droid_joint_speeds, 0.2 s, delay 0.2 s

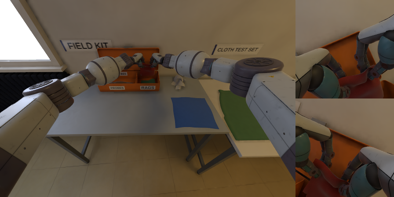R joints 107 23 -103 59 32 -14 77, 1065 -37 990, 44 30 -85, 85 18 50, 1, tips 23 50 152, 30 71 154, 6 71 154. L joints 95 24 -78 60 39 -23 49, 1062 46 991, 44 -30 -85, -85 16 -50, 0, tips 22 -49 152, 29 -70 154, 5 -70 152. Torso joints 481. Base. Head 0 45. Camera 197 0 1446, 71 0 -71, 0 -100 0

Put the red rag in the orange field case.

[-0.03, -0.04, -0.01, -0.09, 0.01, 0.05, -0.02, 1.00, 0.000, 0.000, 0.000, 0.000, 0.000, 0.000, 0.000, 0.000, 0.000, -0.01, -0.04, -0.01, -0.07, -0.04, 0.03, -0.02, 1.00, 0.000, 0.000, 0.000, 0.000, 0.000, 0.000, 0.000, 0.000, 0.000, 0.000, 0.000, 0.000, 0.00, 0.00, 0.00]
